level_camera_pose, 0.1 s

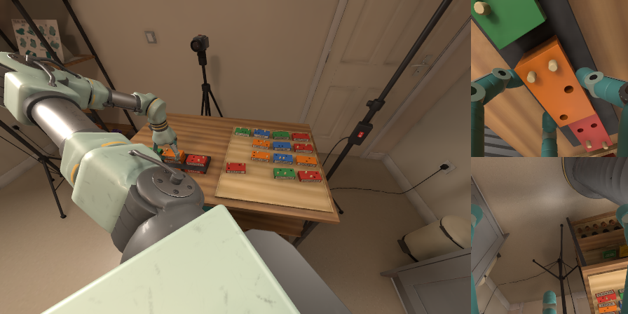R 380 282 -119, 0 100 0, -57 0 82, 142, tips 0 -82 147, 71 41 147, -71 41 147. L -297 509 521, 0 100 0, 15 0 99, 59, tips 0 39 147, 31 -19 147, -32 -18 147. Base. Head 55 45. Camera 576, 0 71 71, 100 0 0
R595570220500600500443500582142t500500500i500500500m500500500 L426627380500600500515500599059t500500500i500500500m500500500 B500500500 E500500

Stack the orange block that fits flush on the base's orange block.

L426628380500600500515500599044t500493499i499505499m501505499
